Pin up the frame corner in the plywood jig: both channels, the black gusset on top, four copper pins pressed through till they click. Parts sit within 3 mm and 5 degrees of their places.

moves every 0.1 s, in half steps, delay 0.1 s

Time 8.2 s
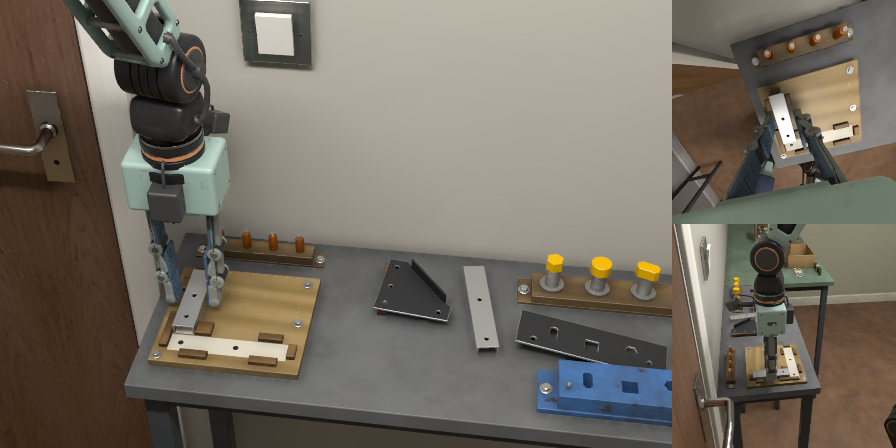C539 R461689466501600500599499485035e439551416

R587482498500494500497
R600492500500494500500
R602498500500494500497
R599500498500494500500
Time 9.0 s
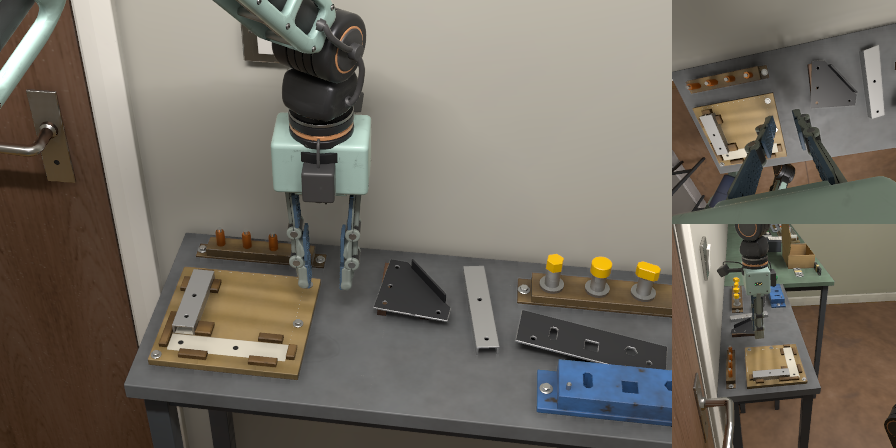C539 R501686464500600500600500494032e462562410

R598500500500494498500
R600500500502494498500
R597504498502494500500
R591508497500494500500
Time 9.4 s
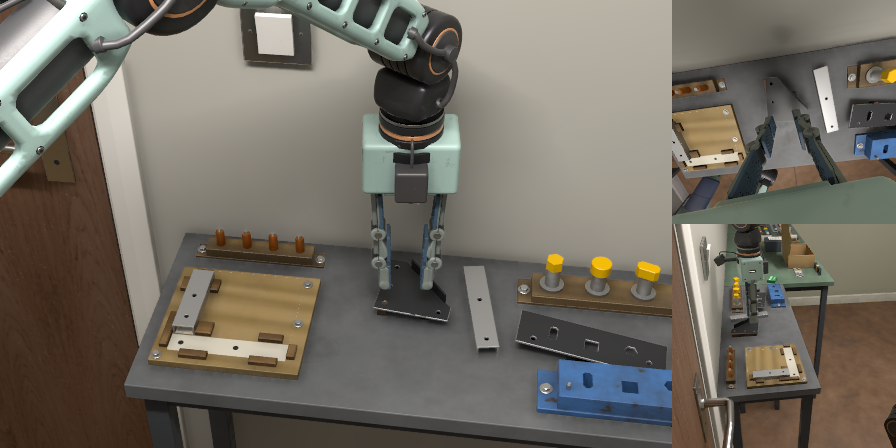C539 R523686464500600500600500498032e473574409

R575512498
R553518500502498498500
R529516501502498498500
R512508500
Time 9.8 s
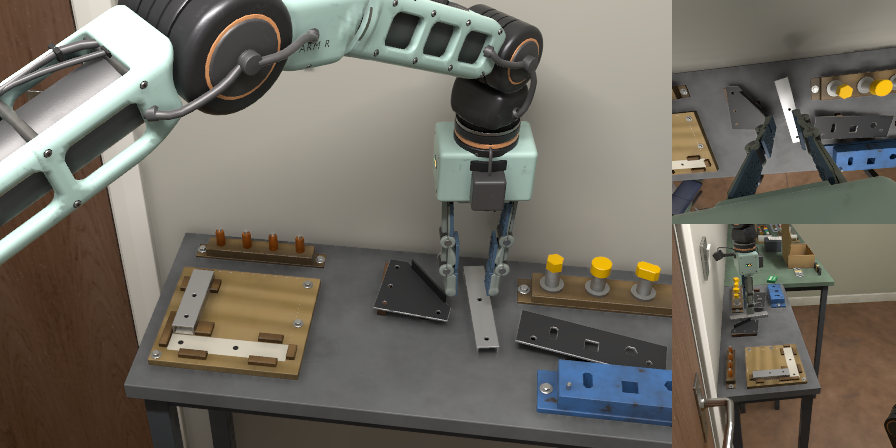C539 R537689464500600500600500501032e478586409

hold
hold
hold
R500512502
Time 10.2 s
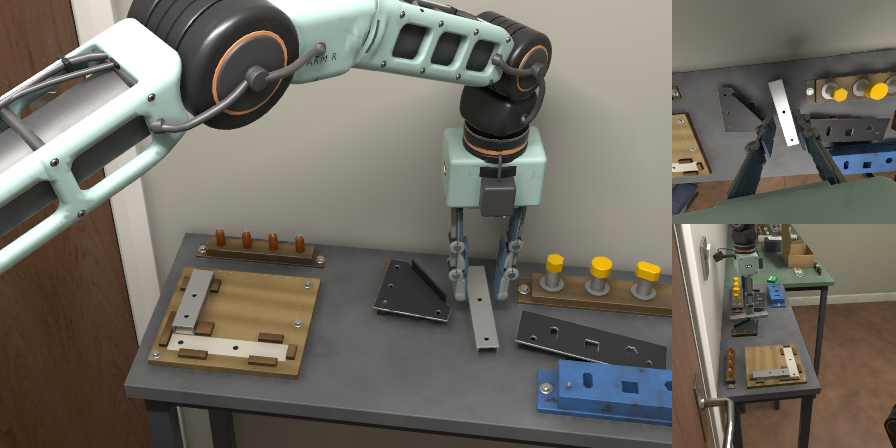C539 R538690464500600500600500502032e478586409

R502522502
R502526500
R502520500
R500514500
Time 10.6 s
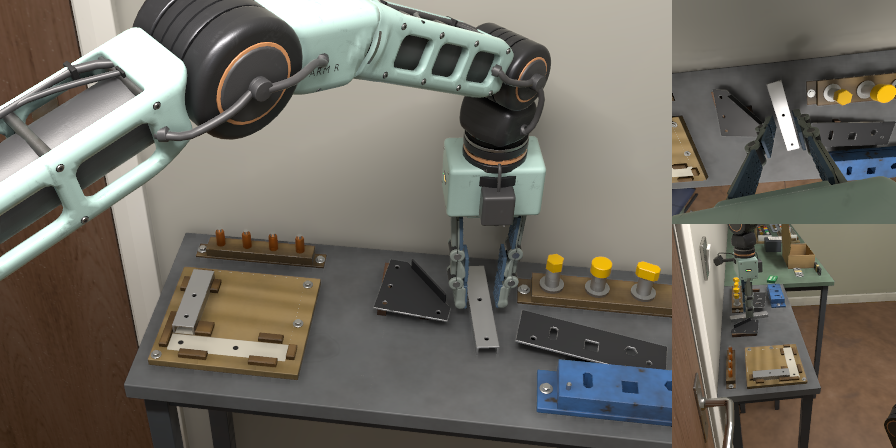C539 R538694464500600500600500502032e479589409

R500510500500500500480
hold
R500502500
hold
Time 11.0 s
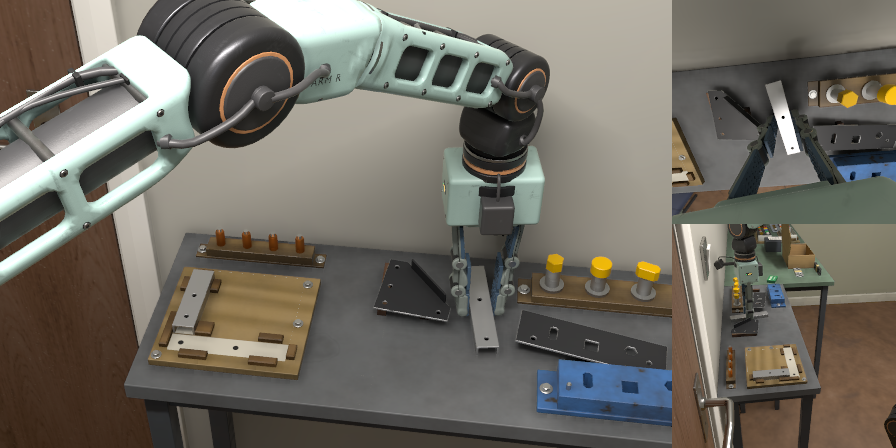C539 R538696464500600500600500502024e479590410

R500498500
R500484500
R496464501500504500500
R475450495500520500500
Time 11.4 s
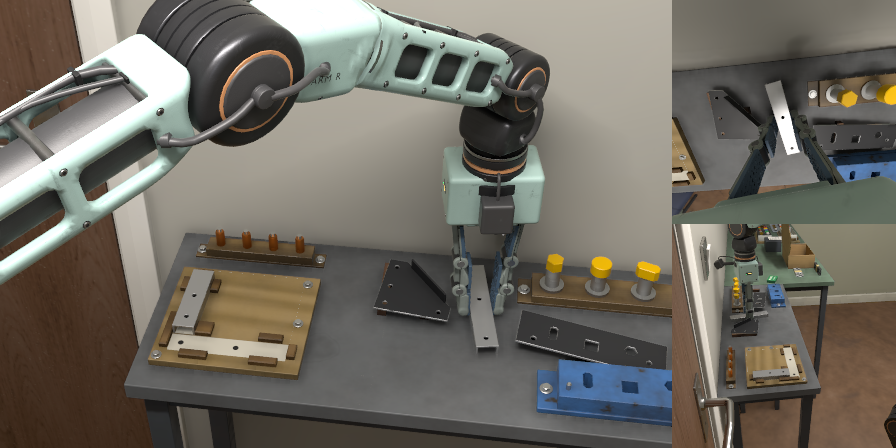C539 R538693464500600500600500501024e479587409

R449450489500536500500
R428464483500550500500e450410503
R417480479500560500500
R415492479498564500500
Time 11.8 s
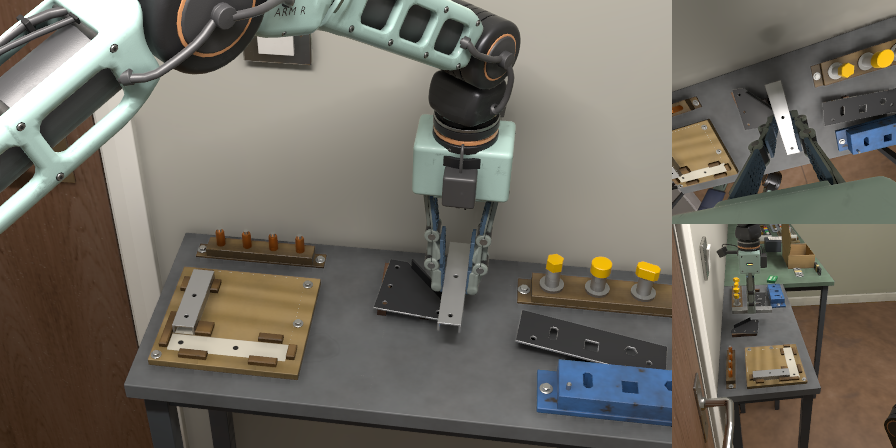C539 R526685461501600501596499471024e469568409

R413496479498564502500
R411500480498564502500
R411500478498564502500
R412500477500564500500
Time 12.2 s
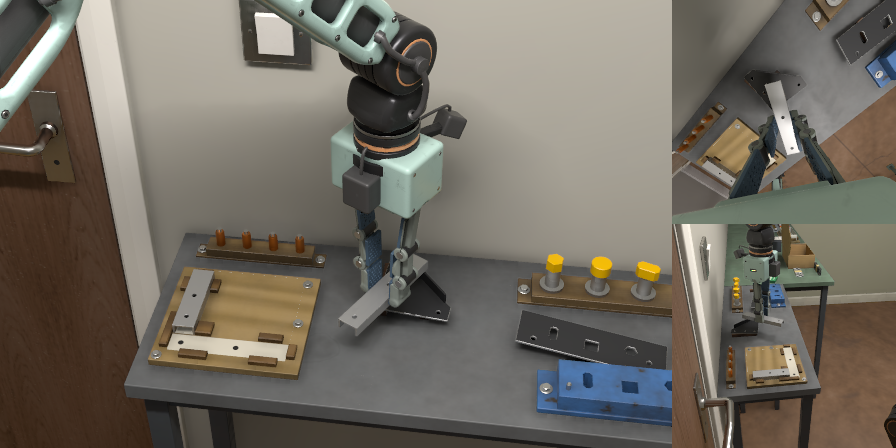C539 R506684457501600501570500429024e456557411

R413498479500564500500
R413498479500564502500
R413500479498564502500
R413504479498564500500
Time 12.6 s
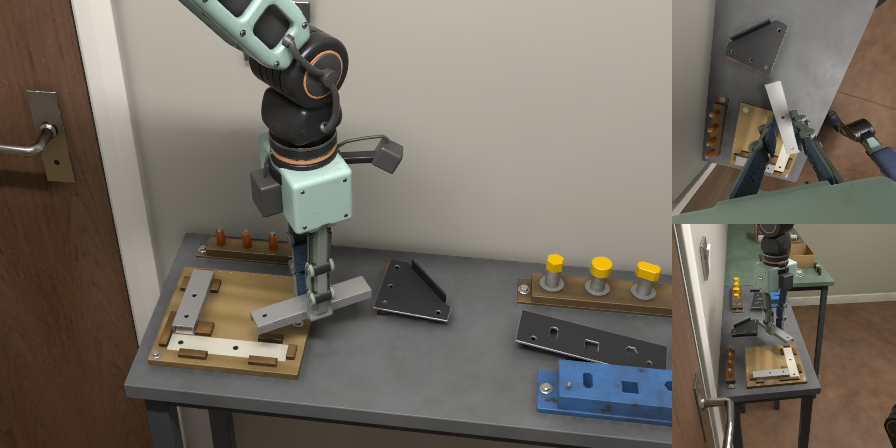C539 R487684452501600501528501404024e442549412

R419508482500560500500
R438514485500546500500
R459518489498530502500
R479512496498514502500
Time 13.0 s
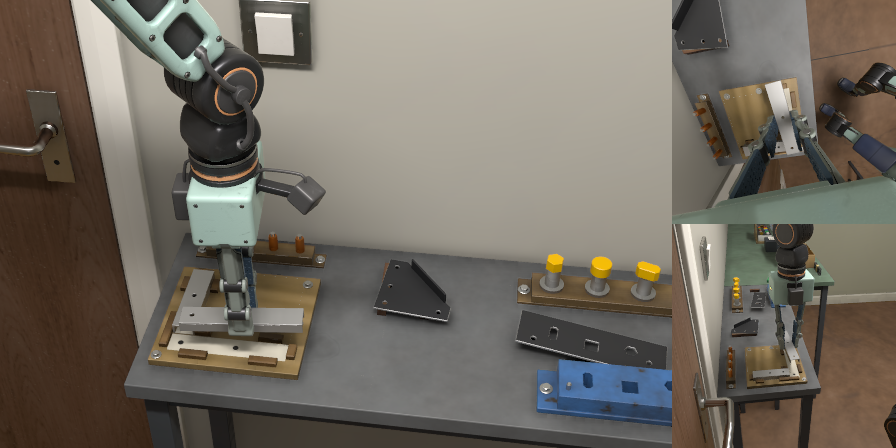C539 R471687449501600501489501401024e433546414

R494504499500504500500
hold
hold
R498508500500500502500
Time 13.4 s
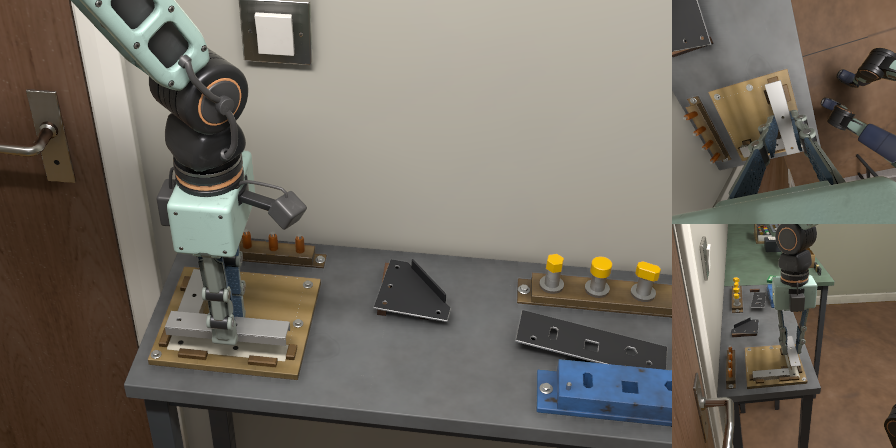C539 R469688448501600501485501401024e432546414

R494516501501500504500
R496518501
R500516500
R500514502
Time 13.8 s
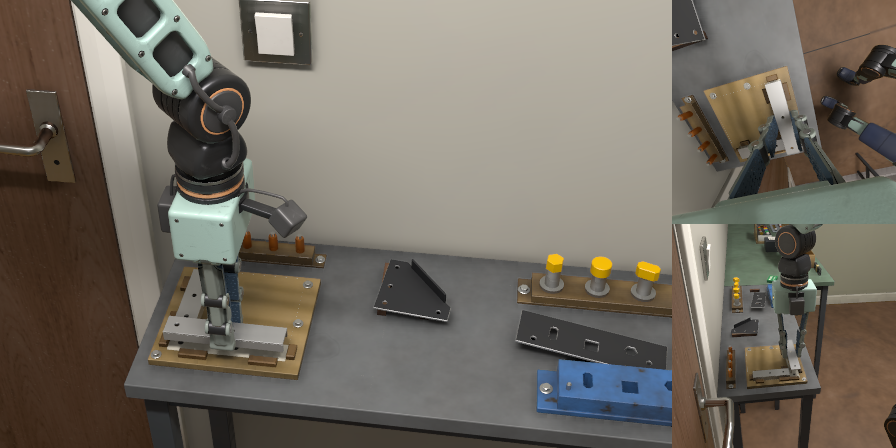C539 R469691448499600501485501401024e434549416

R500512502
R500510500
R500510500
hold
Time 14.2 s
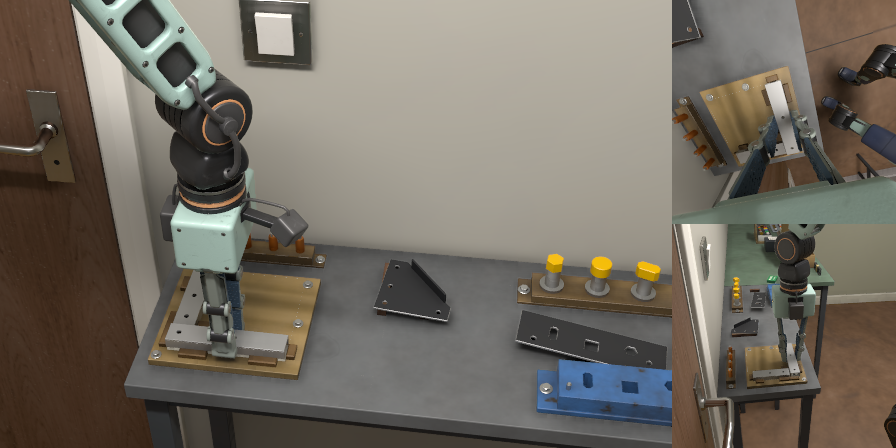C539 R469694449499600501485501401024e435550417

hold
R500500500
hold
R500500500500500500510
R500500500500500500509
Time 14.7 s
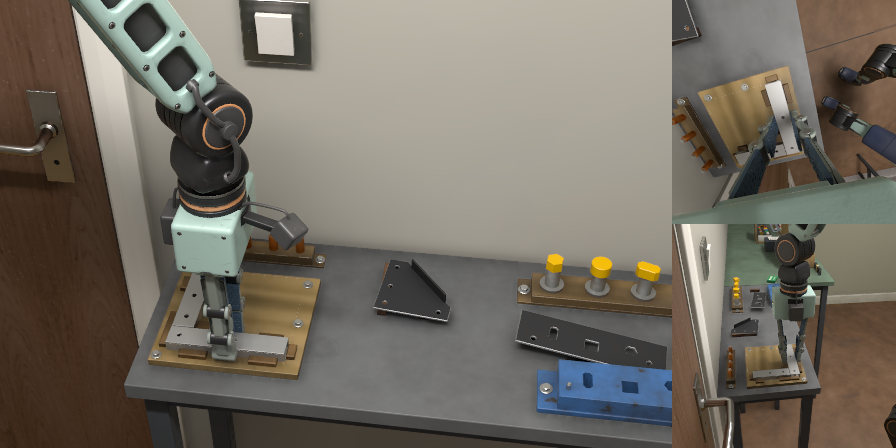C539 R469694449499600501485501401027e435550417

hold
hold
R500496500500498500500
R504476501500494500500
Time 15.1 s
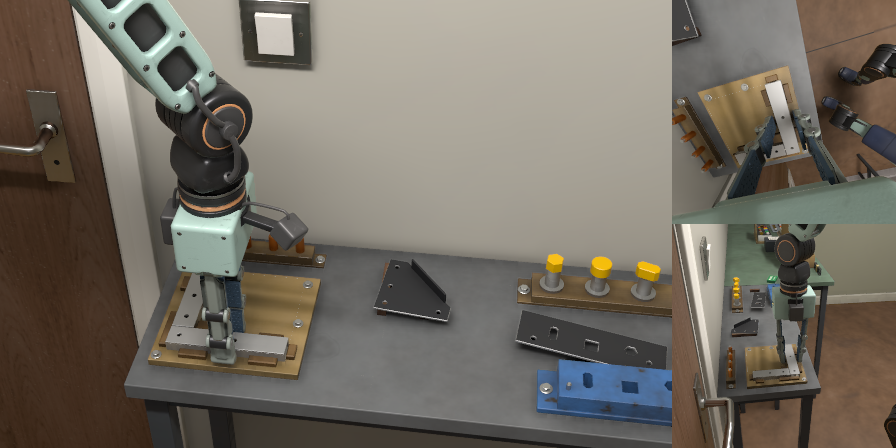C539 R469694449499600501485501401033e435550417

R511458504500488500488
R529456513500466500500
R548466520500444500500
R557482522500436500500
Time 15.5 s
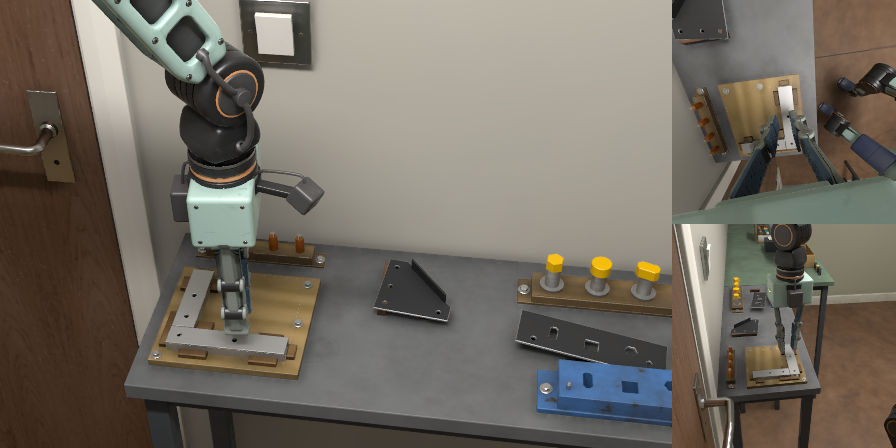C539 R475685451499600501510501401021e437547412

R559492522500434500500
R559496522500432500500
R557498522500434500500
R557500522502434500500
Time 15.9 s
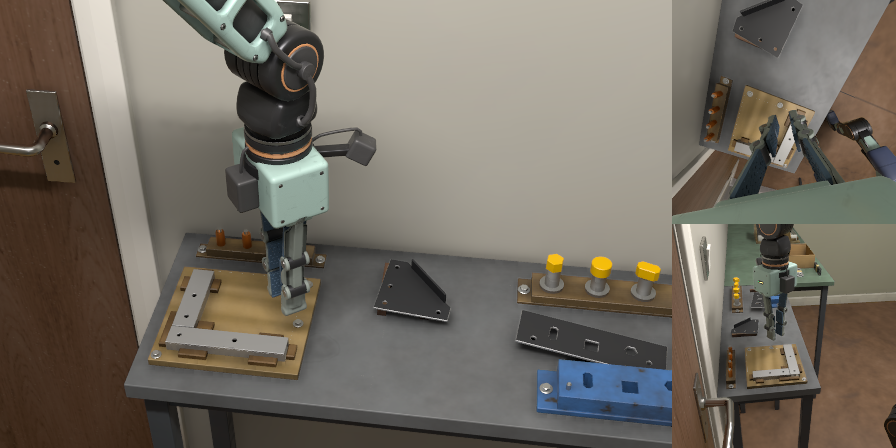C539 R490684457499600500563501422021e448551411

R557502522502434500500
R557502522502432500500
R557502524502434500500
R557500524502434500500
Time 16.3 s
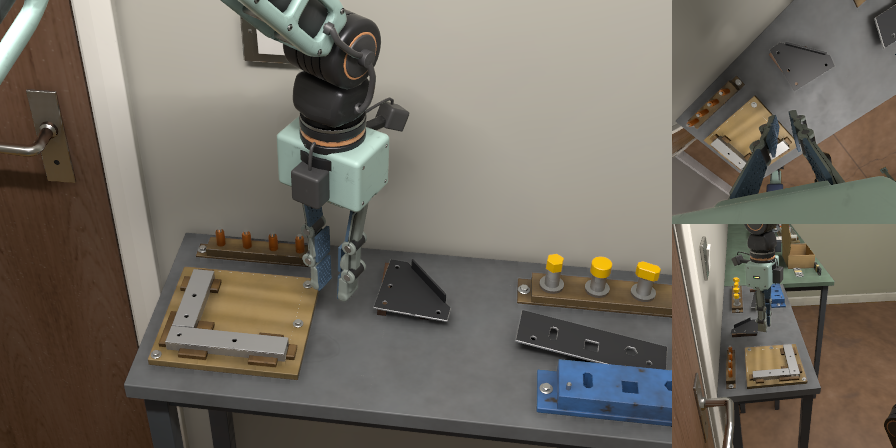C539 R502684461499600500593501463021e459558410

R557500522502432500500
R557502522502434498500
R559502522502434498500
R557504522502434500500
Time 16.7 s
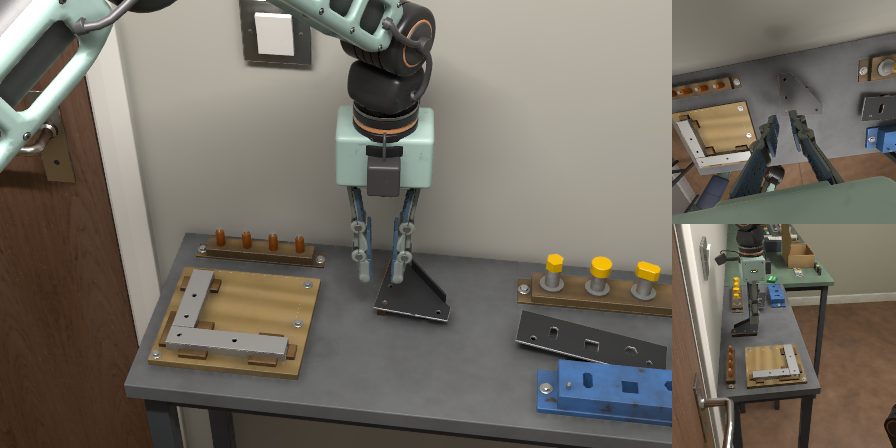C539 R514684466500600500600500507021e468566408

R555508520502436500500
R546516518502446498500
R535520514502458498500
R520514509500476500500
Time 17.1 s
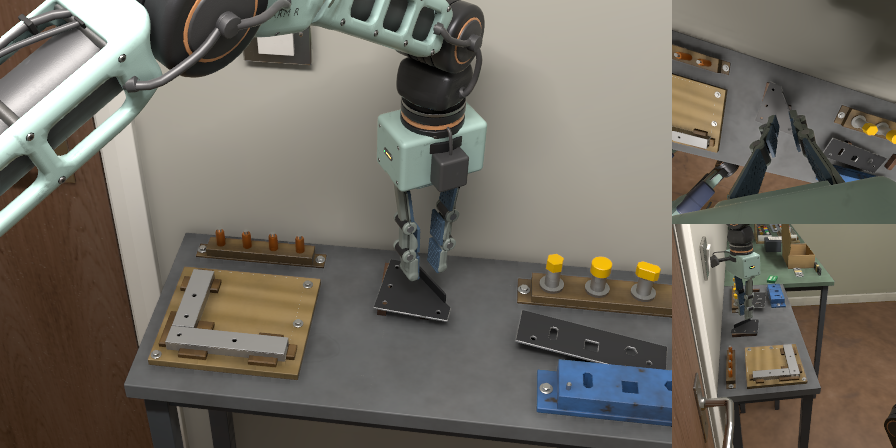C539 R524687469500600501588500547021e475577408

hold
hold
hold
R502516500502500498500
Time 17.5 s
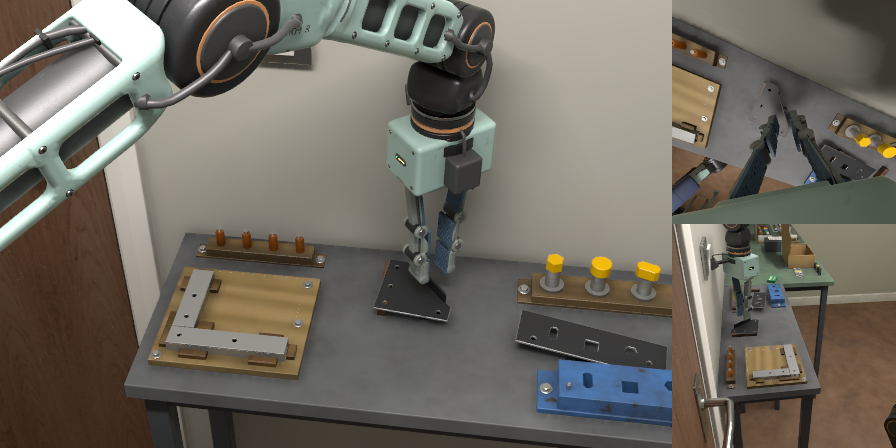C539 R525687470499600501587500550021e476579409

R502532500499502496500
R502530498500502498500
R500518500
hold
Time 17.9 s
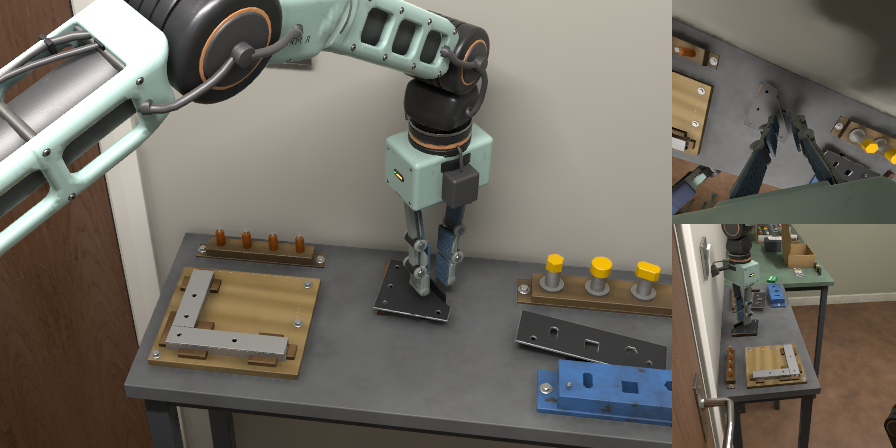C539 R525693470501600501587499549021e476582410

R500502500
hold
R502500500500500500479
R500500500
hold
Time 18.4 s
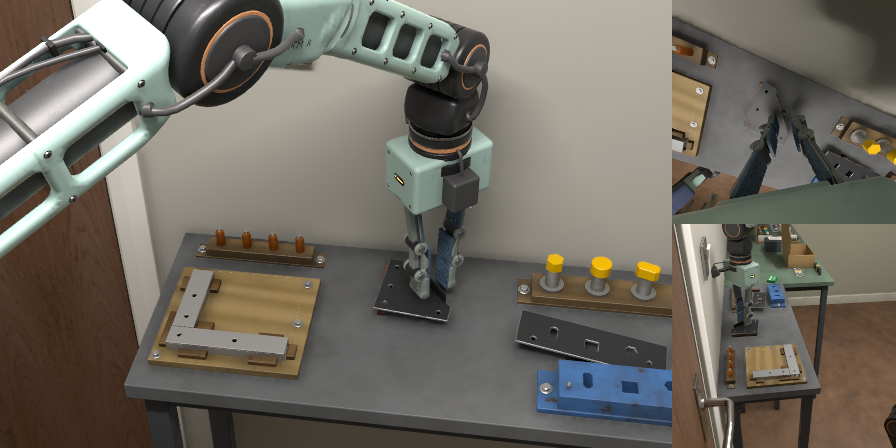C539 R525693470501600501587499549016e476582410

hold
hold
hold
R500490500
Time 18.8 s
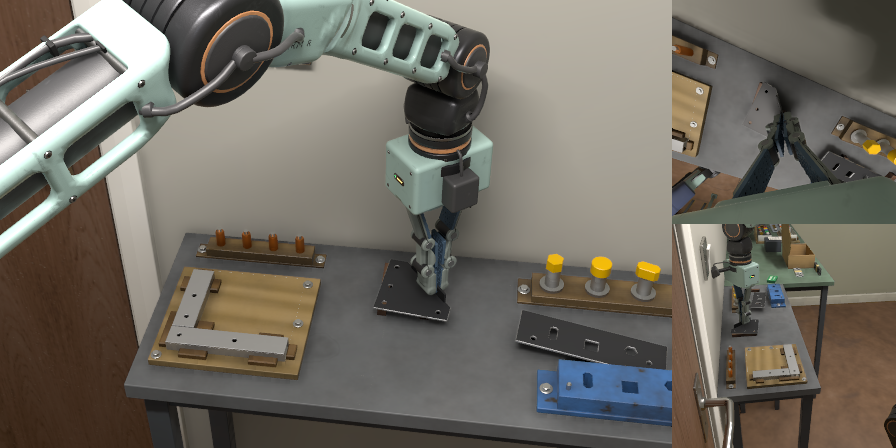C539 R525693470501600501587499549002e476582410

R498474498
R479466494500498500500
R449468489
R426476485498496500500
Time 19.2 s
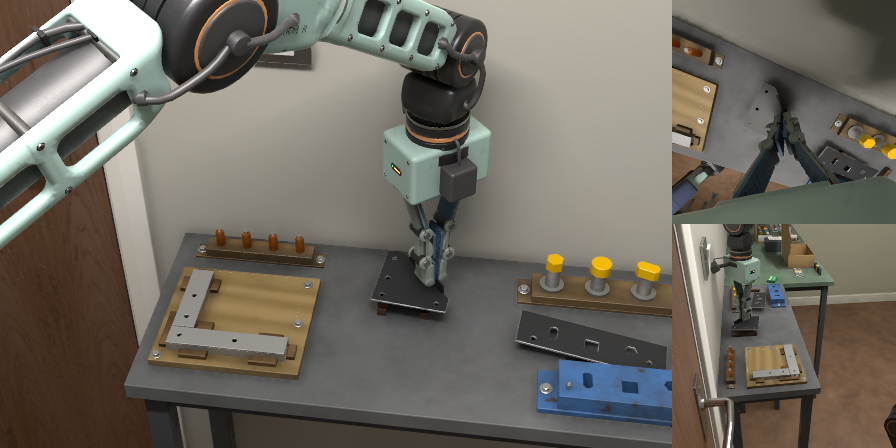C539 R522688469501600501587498550002e473573408

R409484480498494500500
R402494477500494502500e455436496
R400498478500494502500e455444498
R400498478498494502500
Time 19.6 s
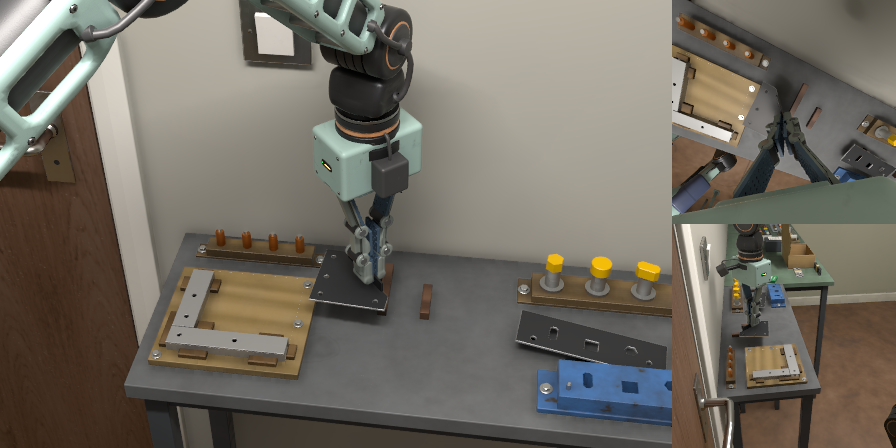C539 R502685464502600501585498553002e464559407

R398500478498494502500
R401500480498494500500
R405502479498494500500
R421506482
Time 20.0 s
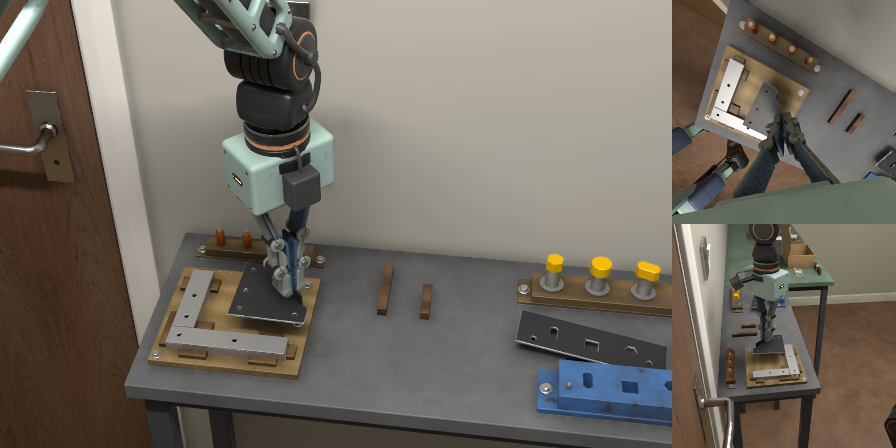C539 R477686459502600501582498557002e453550406

R443510486500498502500
R468508492
R487504496
hold
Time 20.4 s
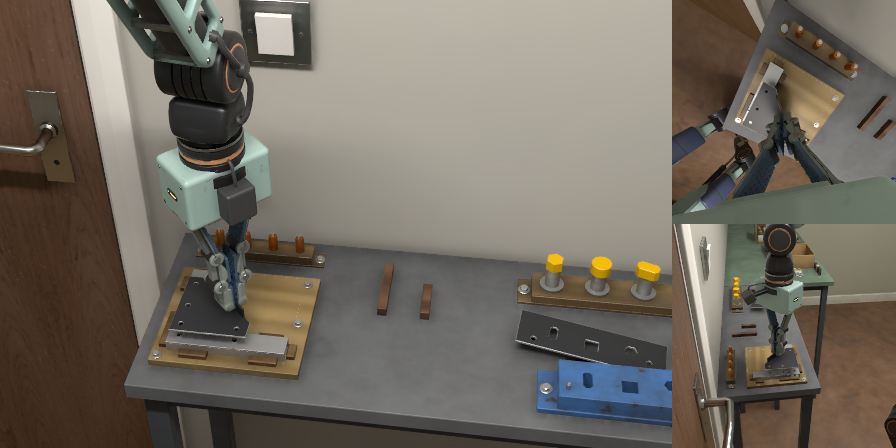C539 R469687457501600501581498558002e450548407

hold
hold
R500506502500498500500
R498514502
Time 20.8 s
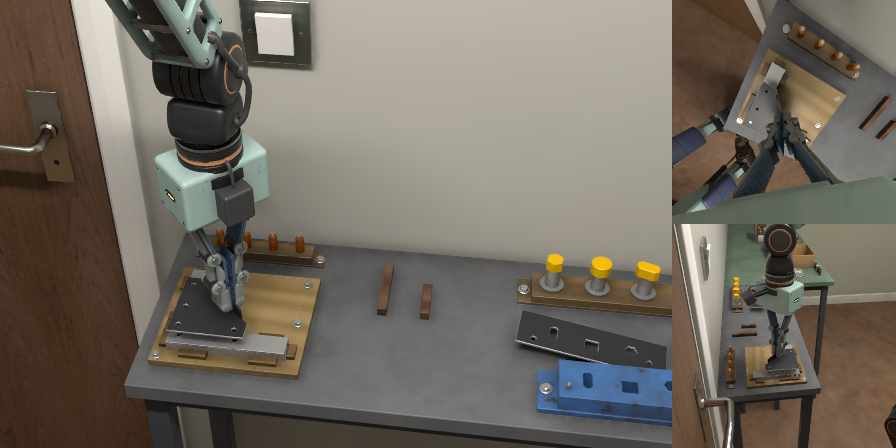C539 R469688458501600501581499559002e450549407

R498514500
R500510500
R500508500
R500506500
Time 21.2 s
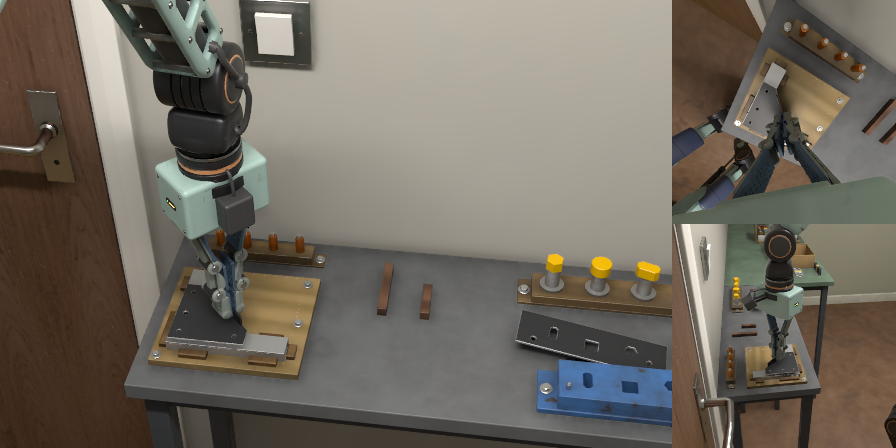C539 R469691458501600501581499559002e451550409

hold
hold
R500502500498500500510
hold
R500500500500500500500
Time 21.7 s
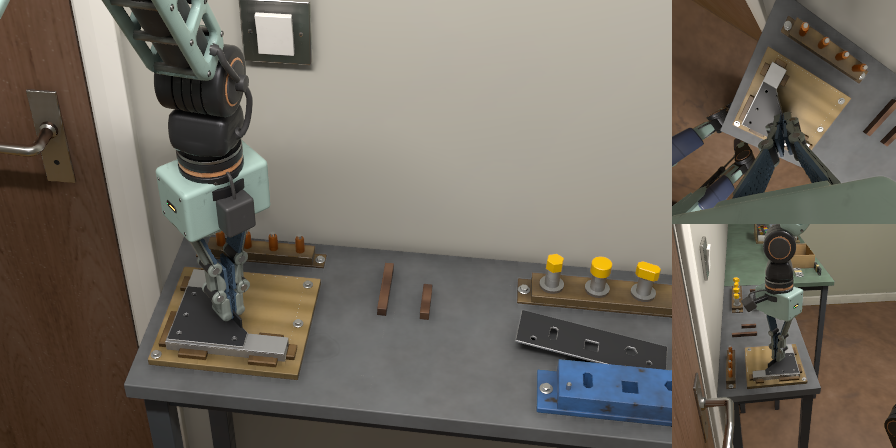C539 R469691458501600500581499559007e451551409

hold
R500496500
R503478506502504502500
R506460511505508503505
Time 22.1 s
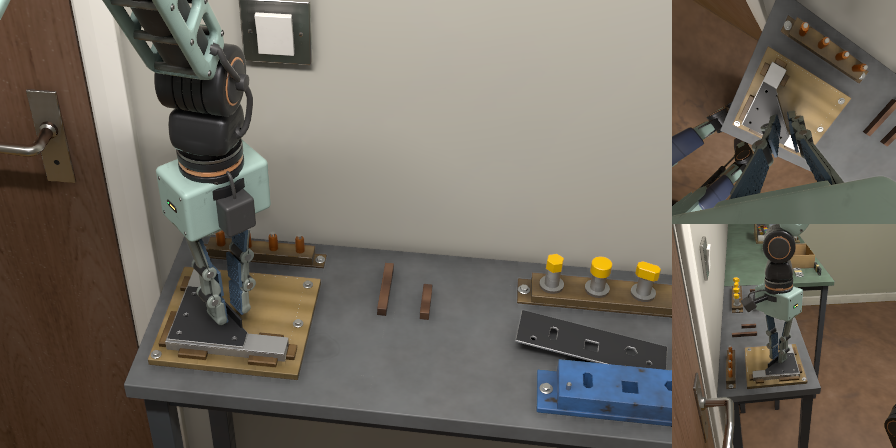C539 R469690458501600501581499559016e451550408

R517462523507518505500
R523476536509528506500
R528488540514534508500
R528494540516534507500
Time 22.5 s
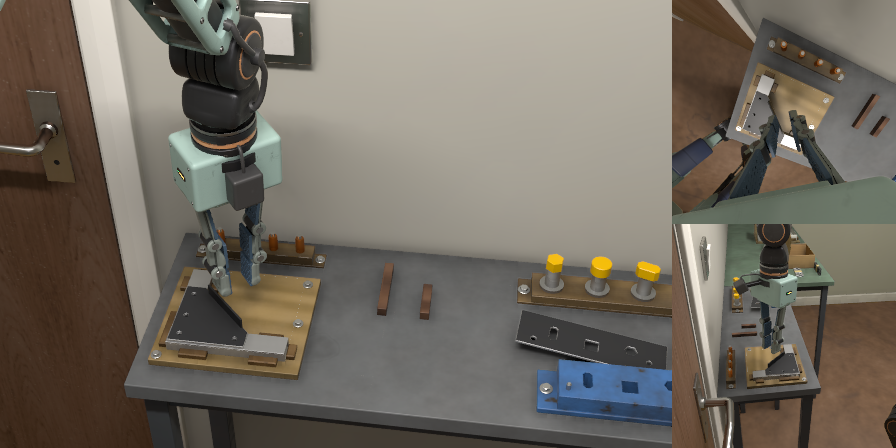C539 R473683464497600507590499544021e454549405

R528496542515534505500
R526500542515534505500
R528500540517534503500
R528500540517534503500
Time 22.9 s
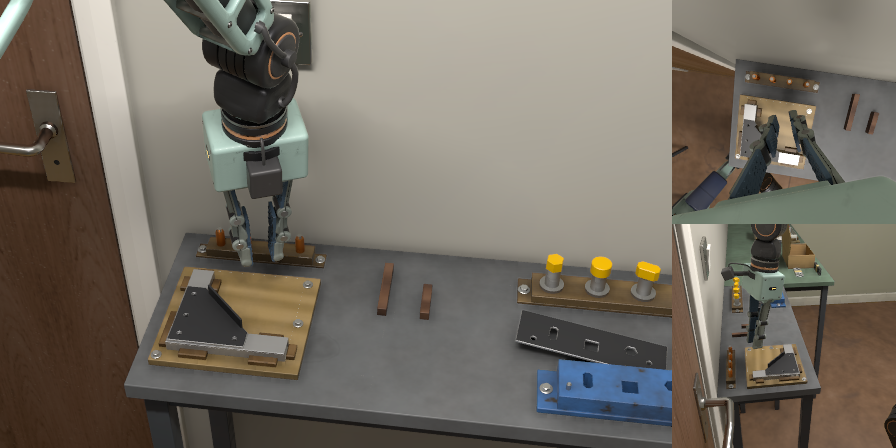C539 R479682473496598520598500520021e457551404

R528502542516532501500
R528504540516532499500
R523508534514530499500
R520510529512524500500
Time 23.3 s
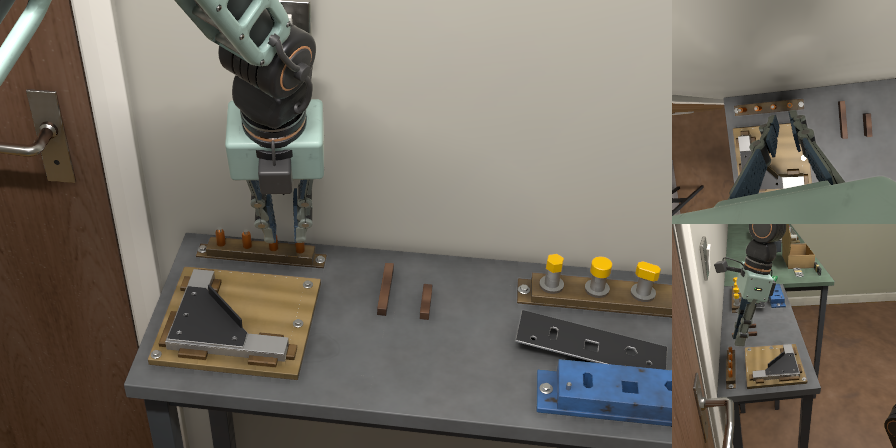C539 R485683482503594533600500492021e458553406

R513508518508514499500
hold
hold
R500500500500500500500
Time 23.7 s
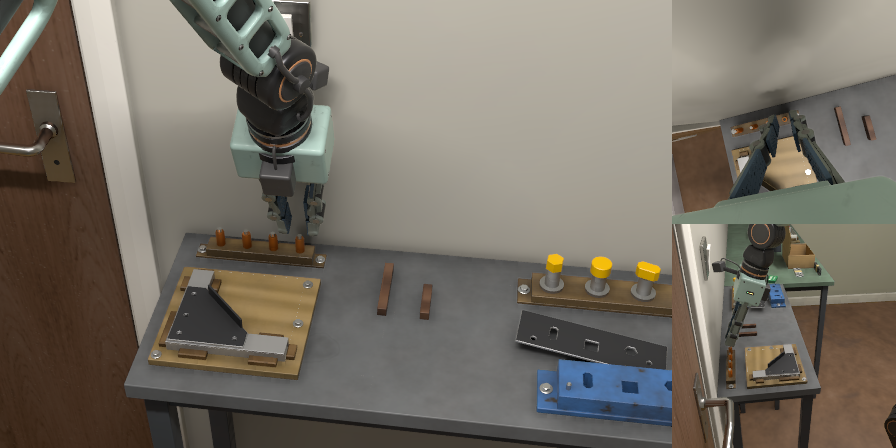C539 R487684485505593536599500486021e458554407

R500502500
R500514500
R498526500
R498530500
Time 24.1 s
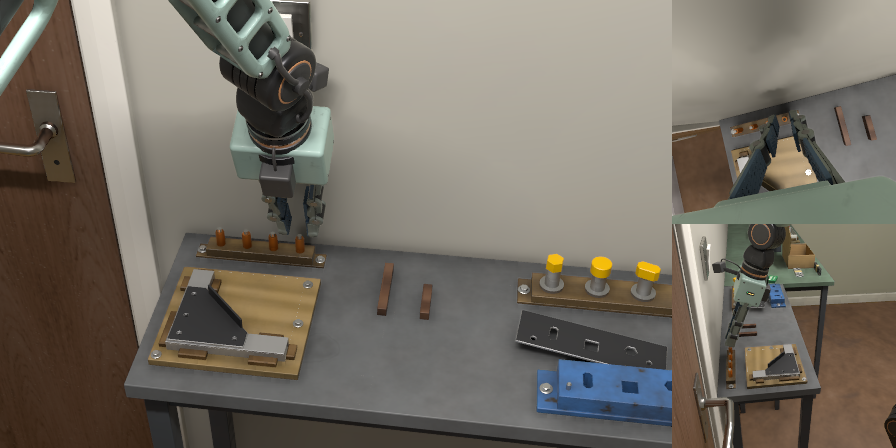C539 R487686485505593536599500486021e459556408

R500524498
R500518500
R500514500500502500479
hold
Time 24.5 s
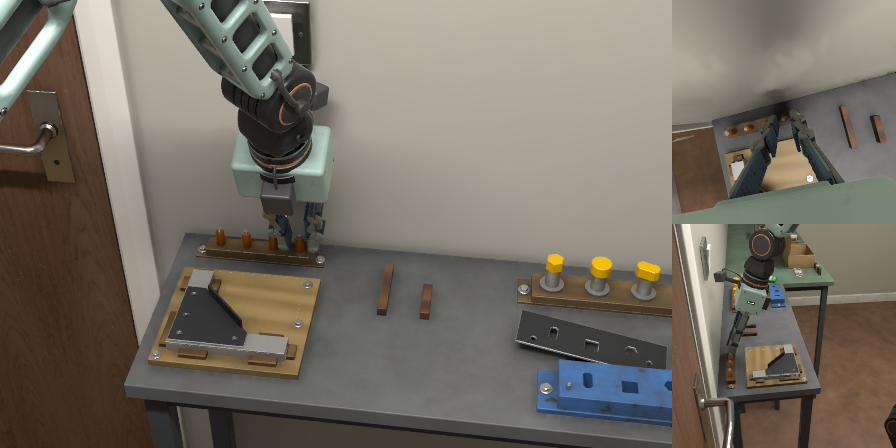C539 R487692485505593535599500485018e460559410

hold
hold
R500498500
R500484500
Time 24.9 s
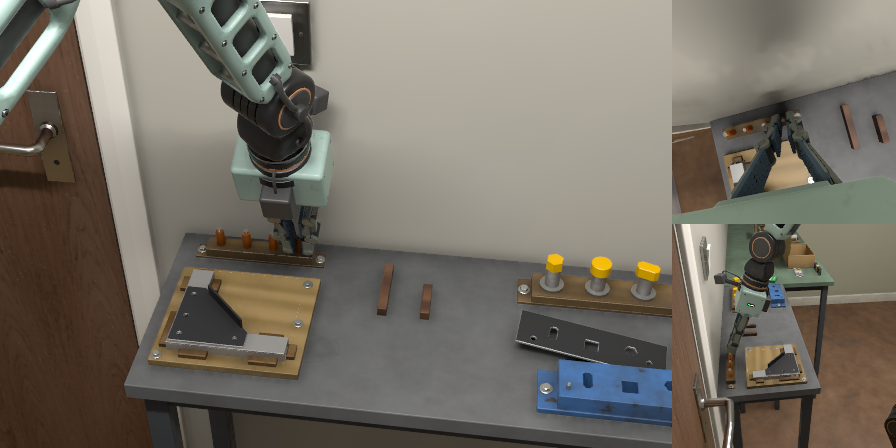C539 R487692485505593535599500485009e460559410

R496470499500502500500
R479462488500518500500
R463464474500538500500
R447472465500552498500
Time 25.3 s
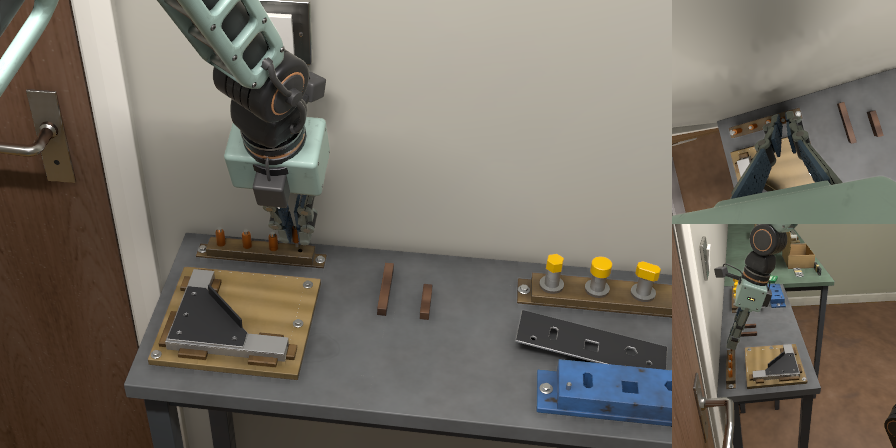C539 R484685483509593535597500475009e451551409

R440484462498560498500
R440494460498564498500
R440498460498564498500
R440498460500562498500
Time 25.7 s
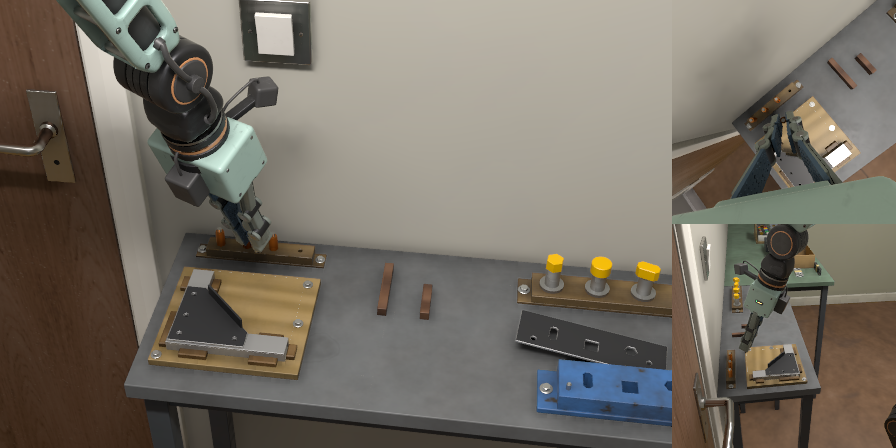C539 R469683473524593526572501431009e421545416

R440500460500562498500
R449506469500554498500
R461510477500540498500
R479508486500522500500
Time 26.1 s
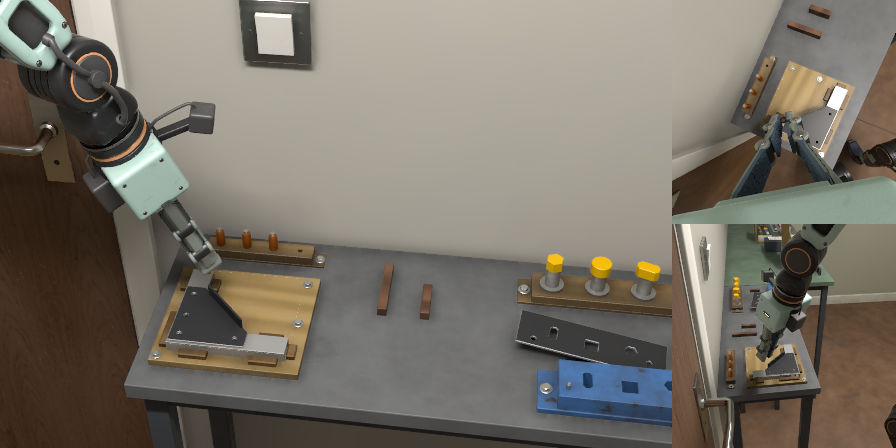C539 R458683467532593516542501409009e395550419

R493504495
R500502498498500500500
hold
R500500502500500500500
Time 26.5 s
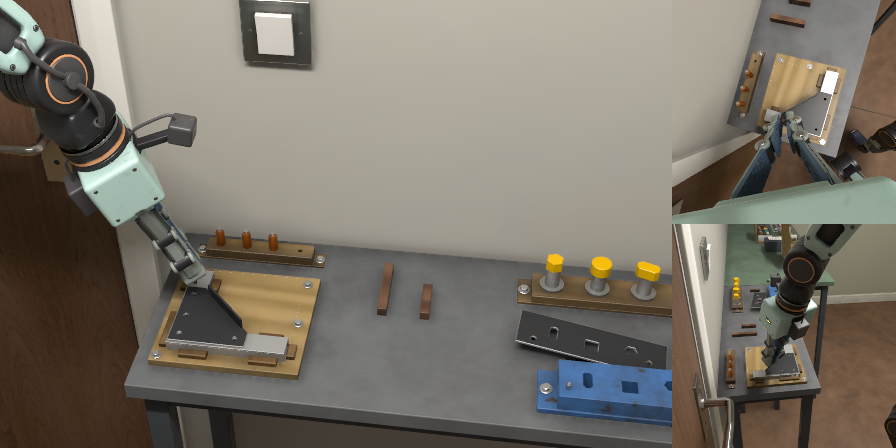C539 R456684465533593513537500407009e392551419

R500502502
R498510500500500502500
R496518499
R496520501502500502500
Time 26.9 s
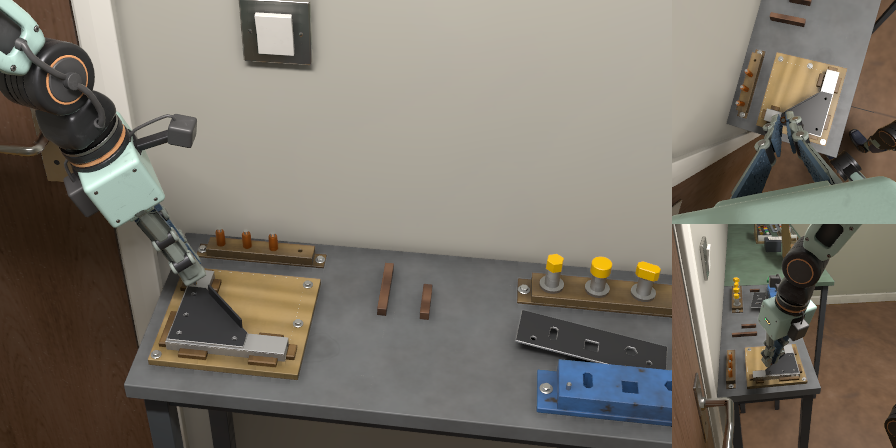C539 R456686465533594514537501407009e394552420

R498518500
R500514498
R500512498
R497516496
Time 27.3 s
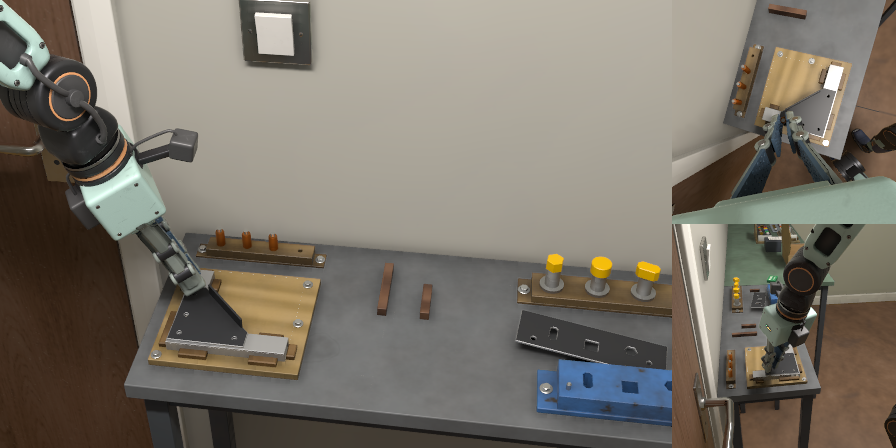C539 R456689465532593515536502407009e395553422

R498520498
R497520496
hold
hold
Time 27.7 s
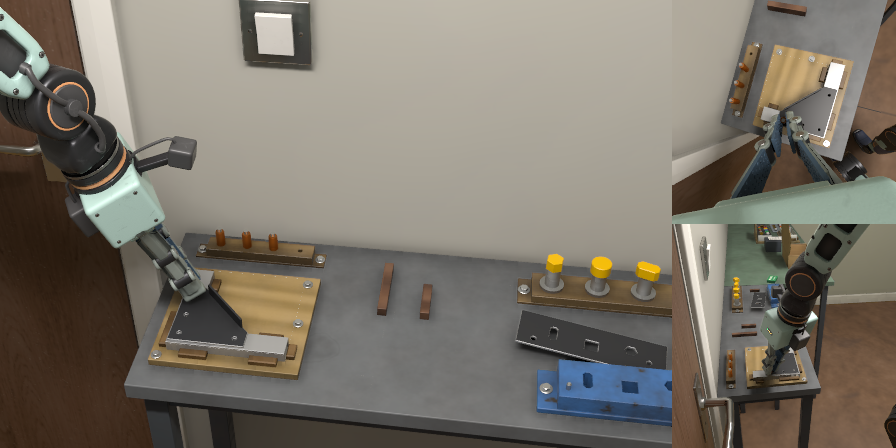C539 R456690465533593515536502407009e396553422

R500502498
R500496500
R500494502
hold
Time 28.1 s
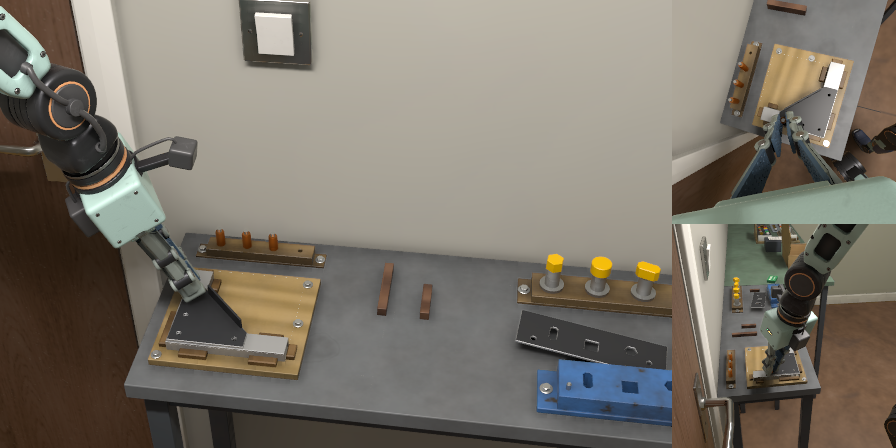C539 R456690465532594514537502407009e396553422

hold
hold
R500502500
R500506500498498500500
hold
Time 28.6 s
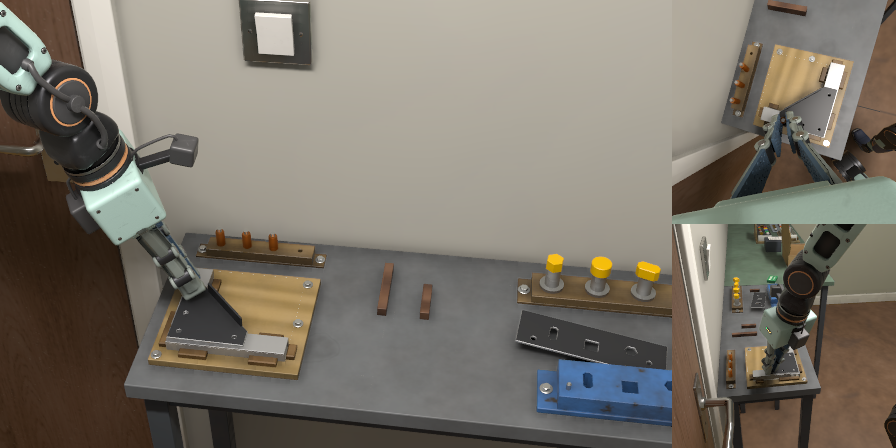C539 R456690465532594514537502407009e396553422

R500500500500500500511
hold
hold
hold
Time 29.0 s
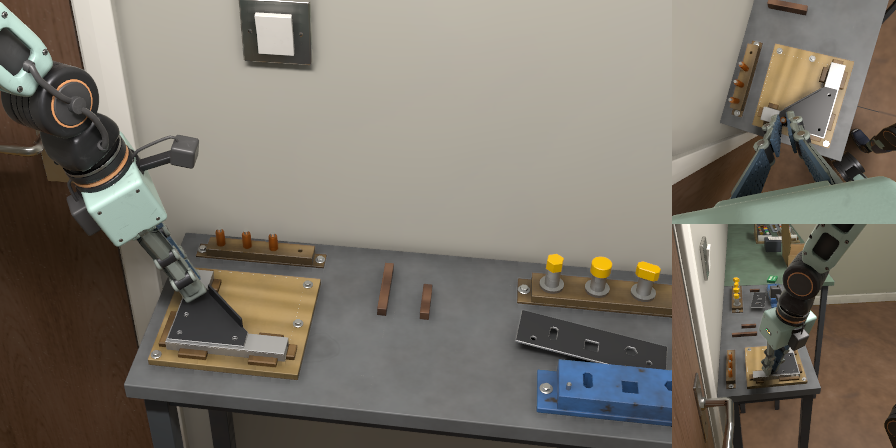C539 R456690465532594514537501407020e396553422

R500498500
R500480500
R503462504500496500500
R519464517500474500500
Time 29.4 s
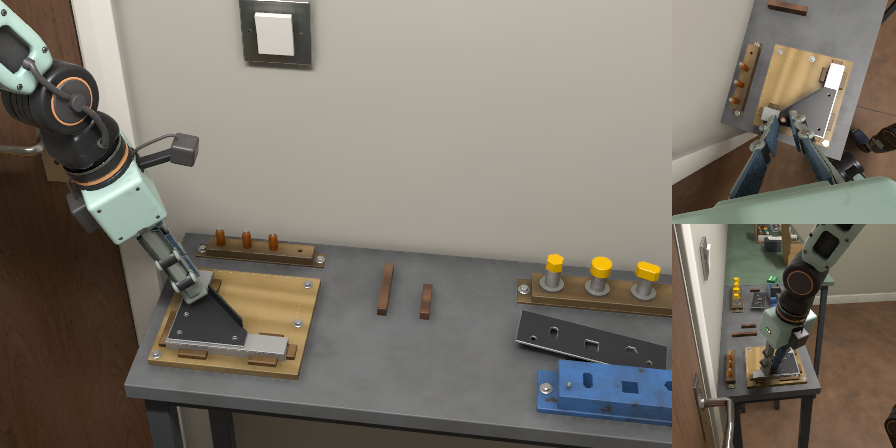C539 R456686466532594515538502408021e395551420

R534478530498452500500
R544490539498444502500
R542496541500442502500
R544500541502440500500
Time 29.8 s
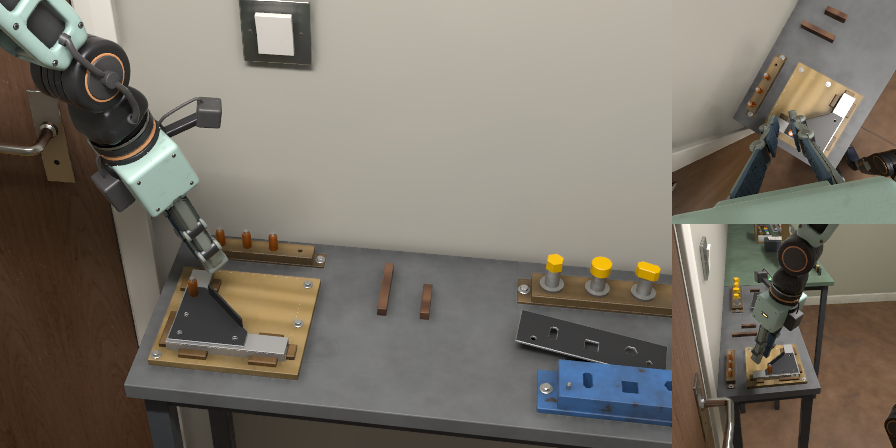C539 R463683472525594524567501426021e418546417

R544500543502440502500
R542502541500440502500
R542504539502442502500
R535508534502450502500
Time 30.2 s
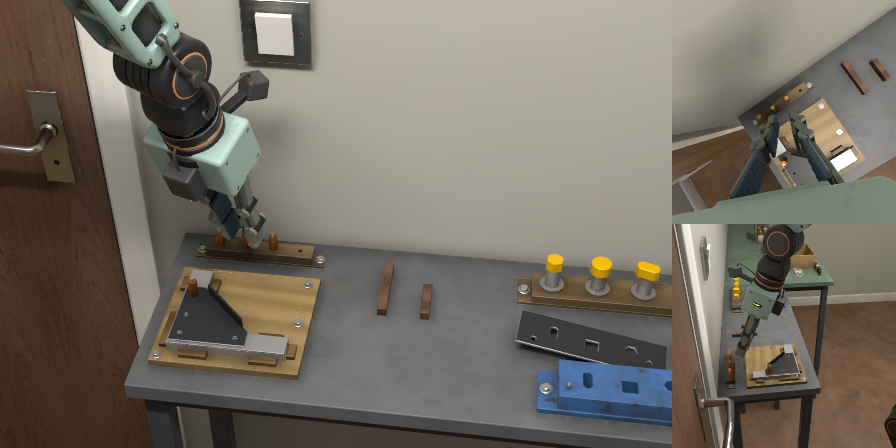C539 R473683481512594533593500463021e444549411

R527510526502464500500
R513508514502480500500
hold
hold
